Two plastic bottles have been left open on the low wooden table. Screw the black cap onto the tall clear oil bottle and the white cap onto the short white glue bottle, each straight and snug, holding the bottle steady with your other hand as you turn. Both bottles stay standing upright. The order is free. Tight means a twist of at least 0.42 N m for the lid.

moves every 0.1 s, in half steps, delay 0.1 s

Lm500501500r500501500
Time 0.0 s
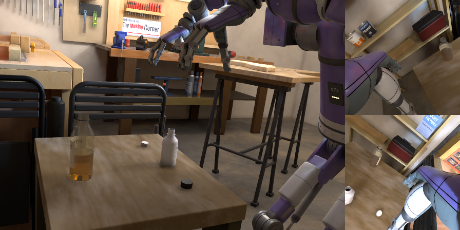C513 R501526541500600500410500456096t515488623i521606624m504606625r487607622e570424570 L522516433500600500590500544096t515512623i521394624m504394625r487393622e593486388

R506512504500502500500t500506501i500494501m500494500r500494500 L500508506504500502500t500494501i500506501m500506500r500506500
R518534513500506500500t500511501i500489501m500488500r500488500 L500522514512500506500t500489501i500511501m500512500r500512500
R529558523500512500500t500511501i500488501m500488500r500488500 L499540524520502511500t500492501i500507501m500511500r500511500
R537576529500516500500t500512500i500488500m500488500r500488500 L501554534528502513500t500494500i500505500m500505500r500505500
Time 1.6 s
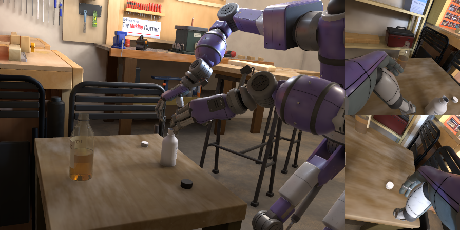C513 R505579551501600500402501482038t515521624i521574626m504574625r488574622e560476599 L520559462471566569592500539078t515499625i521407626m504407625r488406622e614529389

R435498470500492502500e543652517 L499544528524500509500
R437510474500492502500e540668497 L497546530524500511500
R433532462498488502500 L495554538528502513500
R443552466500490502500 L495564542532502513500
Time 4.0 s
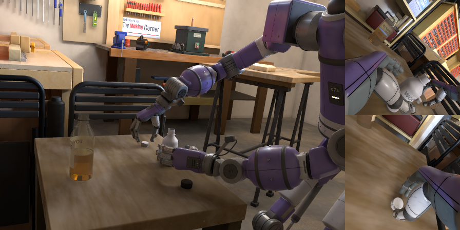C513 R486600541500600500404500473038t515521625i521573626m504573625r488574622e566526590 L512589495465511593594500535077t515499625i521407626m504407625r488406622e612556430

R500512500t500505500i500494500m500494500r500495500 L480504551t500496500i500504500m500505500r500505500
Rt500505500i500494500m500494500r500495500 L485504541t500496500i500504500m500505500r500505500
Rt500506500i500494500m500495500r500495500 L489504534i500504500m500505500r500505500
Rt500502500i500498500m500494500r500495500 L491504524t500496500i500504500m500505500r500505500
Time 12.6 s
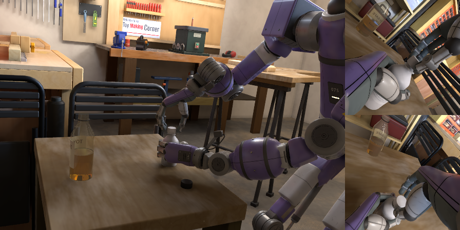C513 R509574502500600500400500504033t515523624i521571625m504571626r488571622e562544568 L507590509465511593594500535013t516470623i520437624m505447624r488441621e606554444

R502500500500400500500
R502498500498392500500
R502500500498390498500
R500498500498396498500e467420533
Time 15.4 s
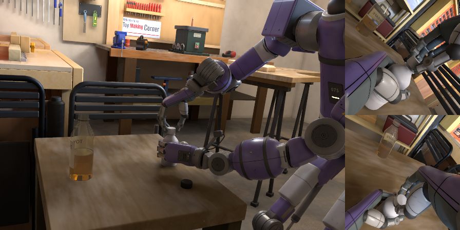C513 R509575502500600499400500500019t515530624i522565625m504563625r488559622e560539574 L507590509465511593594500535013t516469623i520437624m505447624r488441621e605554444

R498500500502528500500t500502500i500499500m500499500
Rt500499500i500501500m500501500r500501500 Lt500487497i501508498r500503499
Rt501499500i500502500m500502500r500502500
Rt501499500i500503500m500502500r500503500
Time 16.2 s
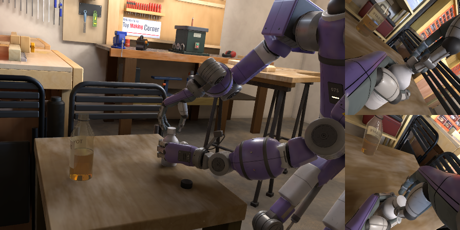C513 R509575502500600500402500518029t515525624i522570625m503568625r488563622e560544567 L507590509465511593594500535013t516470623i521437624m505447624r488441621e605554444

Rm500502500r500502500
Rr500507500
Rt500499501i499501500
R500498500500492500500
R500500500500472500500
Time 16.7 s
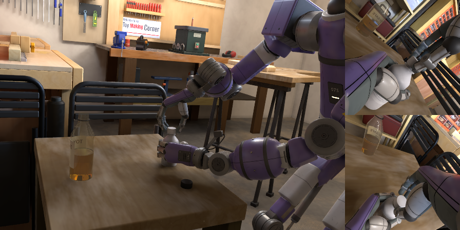C513 R509575502500600500402500518031t515524623i522570625m503570625r488568622e560544567 L507590509465511593594500535013t516470623i521437624m505447624r488441621e606554444

R500502500500450500500m501501500e498460556
R500502502500428500500
R502500502500416500500
R502498500498412500500
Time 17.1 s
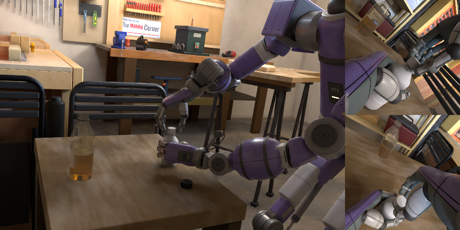C513 R509575502500600501401500484033t515523624i521570625m504571626r488571622e560536576 L507590509465511593593500535013t516470623i521437624m505447624r488441621e606554444

R500498500498412498500
R500500500500412498500
R498498500498420500500
R498498500496436500500
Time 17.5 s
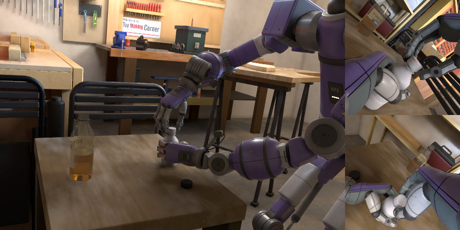C513 R509575502500600501425501434033t515523624i521571625m504571626r488571622e558522587 L507590509465511593593500535013t516470623i521437624m505447624r488441621e606554444

R498498500498460500500
R498498500500480500500
hold
hold
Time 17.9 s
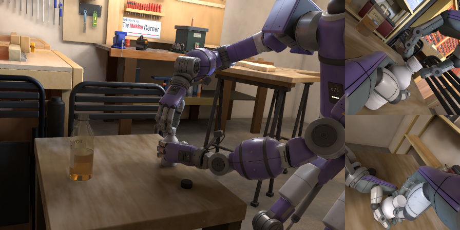C513 R509574502500600500457500410033t515523624i521571625m504571626r488571622e555518588 L507590509465511593593500535013t516470623i521437624m505447624r488441621e605554444

Rt500502500i500499500m500498500r500498500
Rt500505500i500495500m500495500r500494500
R500500502m500495500
Rt500505500i500495500m500495500r500494500
Rt500505500i500498500m500495500r500494500
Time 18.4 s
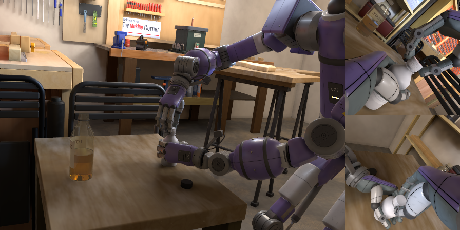C513 R509574502500600500457500409026t515526624i521567625m504567626r488567622e555518588 L507590509465511593594500535013t516470623i521437624m505447624r488441621e605554444

Rt499500500i500500499m500495500r500494500
Rm500494500r500494500
Rt500510498i500494499m500498499r500498500
Rt502522493i500488497m500496497
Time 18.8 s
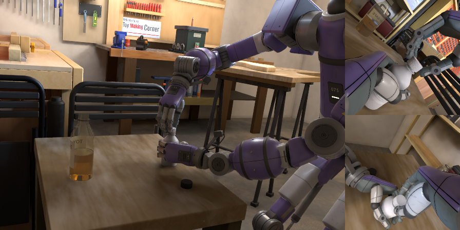C513 R509574502500600500457500410023t515527625i521567625m504562626r488559622e555518588 L507590509465511593594500535013t516470623i521437624m505447624r488441621e606554444

hold
Rt502522492i499487496m500494497 Li500508498m499503499
R500500500i499486496
R500502500t502521493i499485496
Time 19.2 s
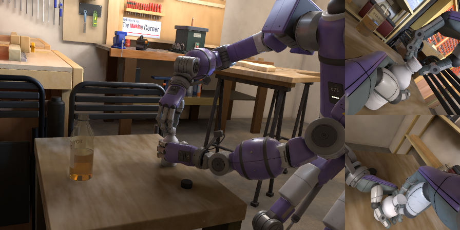C513 R509575502500600500457500410019t515531624i521566625m504563625r488559622e556518588 L507590509465511593593500536013t516470623i521437624m504447624r488441621e606554444

Rt502522492m500493497
Ri499484495
Rt503524491i499483495
R500502500500502500500t503525491
R500502500500518500500i499483494m501493497
R500504500500540500500t503528489i499481493m501492497
R502504500500564500500t504529488
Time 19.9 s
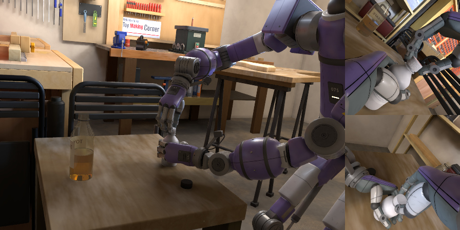C513 R509575502500600500456500410019t515531624i521566626m504562625r488559622e556518588 L507590509465511593593500535013t516470623i521437624m504447624r488441621e605554444

R500504500500580500500
R498502500500578500500
R498502500500566500500
R498502500500554500500t508529489
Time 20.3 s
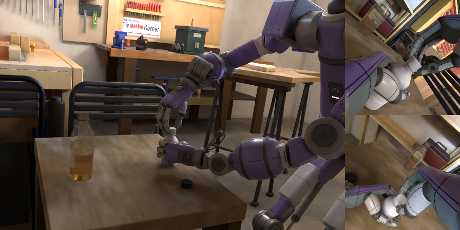C513 R509575502500600500420500441018t513531624i522565625m504563625r488559622e559526586 L507590509465511593594500535013t516470623i521437624m504447624r488441621e605554444

R498504500500544500500
R498504500502536500500t512529488m500490496
R498504502502532500500
R498504502500522500500
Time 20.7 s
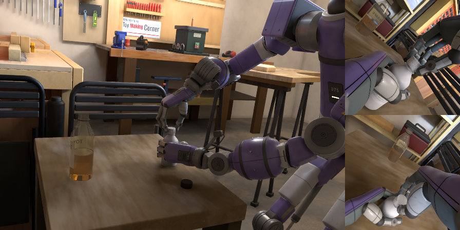C513 R509575502500600500403500475018t510531624i522564625m504563625r488559622e560534579 L507590509465511593594500535013t516470623i521437624m504447624r488441621e605554444

R500502502500510500500t514529488
hold
R498504500
hold
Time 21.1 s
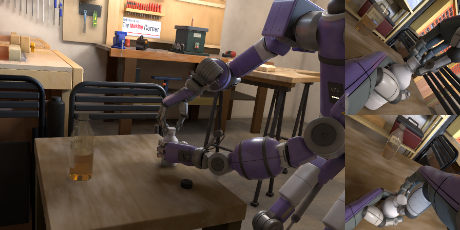C513 R509575503500600500401500484018t511531624i523564625m504563625r488559622e560536577 L507590509466511593594500535013t515470623i521437624m504447624r488441621e605554444

R498502500500512500500t515529488i497482494
R498502502500522500500
R498502500500520500500
hold
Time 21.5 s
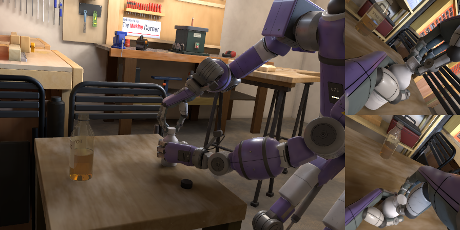C513 R509575502500600500400500490018t512531624i521565625m504563625r488559622e560537576 L507590509466511593594500535013t515470623i521437624m504447624r488441621e605554444

hold
Rt514530487m500492497
hold
R498504502502508500500e494500494
R498504502502516500500
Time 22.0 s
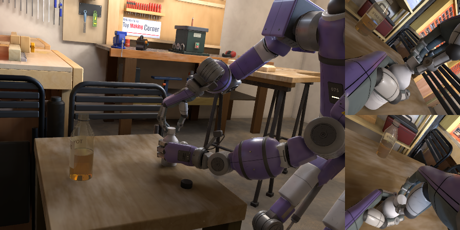C513 R509575502500600499400500494019t514530624i521565625m504563625r488559622e560538574 L507590509466511593594500534013t515470623i521437624m504447624r488441621e605554444

R498502502500514500500
hold
R498504502500504500500
hold
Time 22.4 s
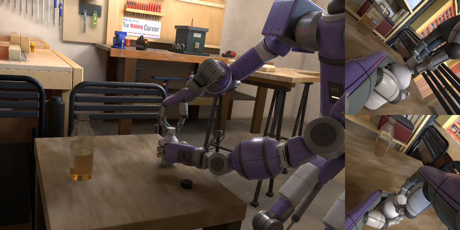C513 R509575502500600500400500501019t514530624i521565625m503563625r488559622e560539573 L507590509466511593594500534013t515469623i521437624m504447624r488441621e605554444

hold
R498502500500510500500t514530487i499481493
R498502500500516500500
R498504502500514500500
hold
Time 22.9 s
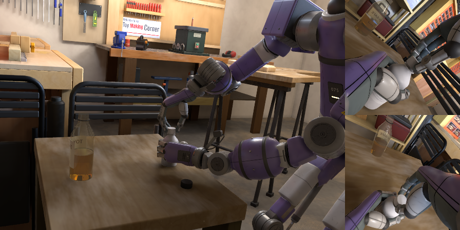C513 R509575502500600500400500505019t514530624i521565625m503563625r488559622e560540571 L507590509466511593594500534011t515468623i521437624m504447624r488441621e605554444

hold
R498502502502512500500
R498502502502518500500
R498504500500514500500
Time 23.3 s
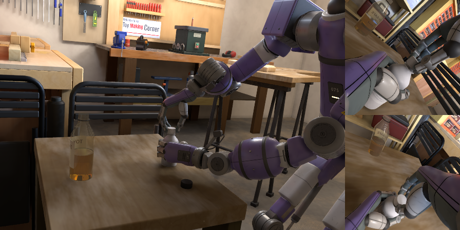C513 R509575502500600500400500510018t514530624i522565625m503563625r488559622e560541570 L507590510466511593594500534011t515468623i521437624m504447624r488441621e605554444

hold
Lt501490498m501502499r500503499
hold
Rt511523492i498485495m501494498
R496502502502494500500t504508498i499495498m500498499
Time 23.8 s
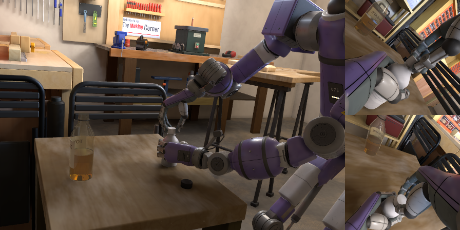C513 R509575502500600499401500515018t514530624i522565625m503563625r488559622e560542569 L507590509466511593594500534010t515468623i521437624m504448624r488442620e605554444

R496504502502484500500t500499500i500501500m500501500
R498504504500476500500i500502500r500502500
R500502504500474500500t501500499i500503500m500503500r500503500 Lt501492498i500506499m500501500r500501499
R498502500500480500500t501499500i500503500m500503500r500504500 Lt500497500i500502500m500501500r500501500
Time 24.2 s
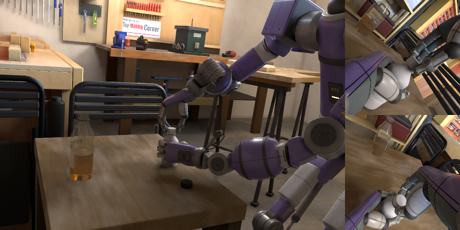C513 R509575502500600500400500504023t514527624i522566625m503563625r488560622e560540572 L507590509466511593594500535010t515468623i521438624m505448624r488443620e605554444

R498498500500488500500t500498500i500503500m500504500r500504500 Lt500501500i500499500m500499500r500499500
R500480500t500492500i500508500m500509500r500513500 Li500499500m500498500r500498500
R500458500500496500500t500488499i500510500m500511500r500514500 Lt500500499i500498500m500497500r500498500
R502438492500484500500t501492500i500507500 Lt500501500i500498500m500497500r500497500
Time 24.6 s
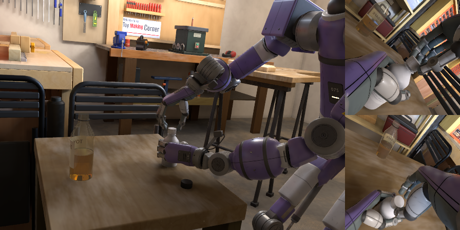C513 R509572503500600500400500494035t514522624i522572625m503571625r487570622e560538574 L507590509465511593594500535015t515471624i521436624m504447624r488441620e605554444

R507424482500472500500i499502500e470468507 Lt500505500i500494500m500492500r500492501
R515424465500464500500t500501500m501501500e464472493 Lt500513501i500485501m500485501r500488501
R520434449500462500500t500501500e465484475 Lt500519500i500480501m500481501r500483501
R522440439500462500500 Lt500519501i500480501m500480502r500480501
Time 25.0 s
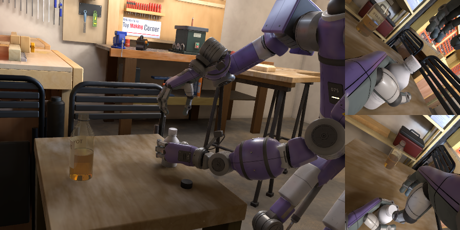C513 R511557497500600500404500473046t515516624i521577625m504577625r487577622e554532575 L507590509465511593594500535034t515479624i521425625m504435624r488431621e606554444

R524442437500462500500 Lt500518500i500482500m500480501r500483501
R524442437500462498500 Lt500511500m500481500r500485500
R524442437498462498500 Lt500505500i500496500
R524442437498462500500 Li500501500
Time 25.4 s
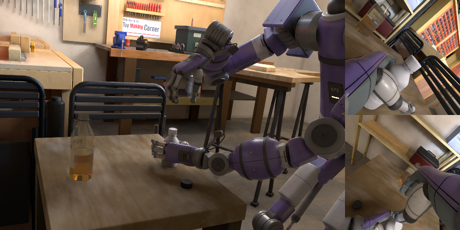C513 R516546486500600501413500450045t515516624i521576625m504577625r487577622e546531565 L507590509465511593594500535074t515498624i521405625m504413626r487411622e605554444

R524442437500462500500 Li500503500r500498500
R524444437500462500500
R524446439500462500500 L500500496t500503500i500498500m500497500r500496500
R520454449500468500500 L509498476t500506500i500494500m500494500r500494500e505500466
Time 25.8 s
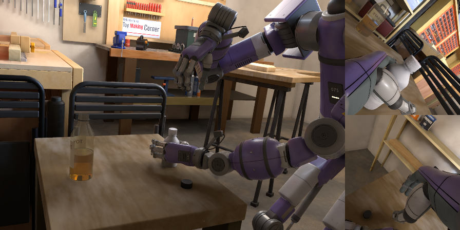C513 R521533470500600500433500426045t515516624i521576625m504577625r487577622e538527552 L507590509465511593594500535078t515500624i521407625m504407625r487406622e605554444

R513468464500478500500 L518494453
R509484480 L529492425
L535490407502500500500
R500500500498500500500 L533488399502498500500
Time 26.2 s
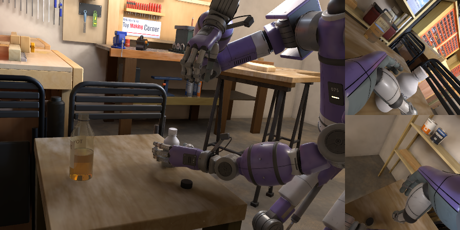C513 R524527464500600501444500417045t515516624i521576625m504577625r487577622e534524543 L510589500465511593593500536089t515505624i521401625m504401625r487401622e609555434

L521482399502494500500
L495472402500492500500
L469464407500492500500
R500500500 L449460416500492500500
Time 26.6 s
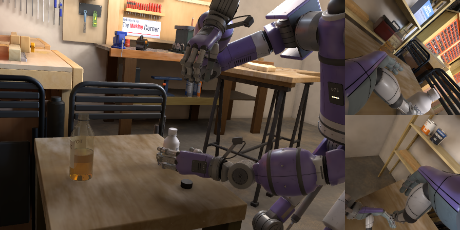C513 R524527464500600500444500417045t515516624i521576625m504577625r487577622e534524544 L513584476460511591592500540090t515506624i521401625m504401625r487401622e617553417

L441458418500492500500
L441446426500492500500
L444436430500492500500
L450426440500492500500
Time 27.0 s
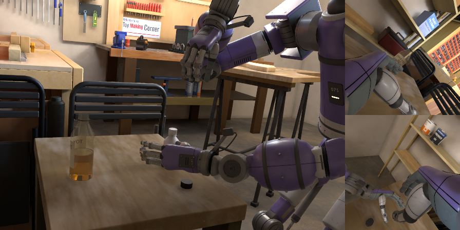C513 R524527464500600500444500417045t515516624i521576625m504577625r487577622e534524544 L501574459455511589589500545090t515506624i521401625m504401625r487401622e611545408

L456416446500490500500
L463410457500490500500
L465404461500492500500
L469400465500492500500
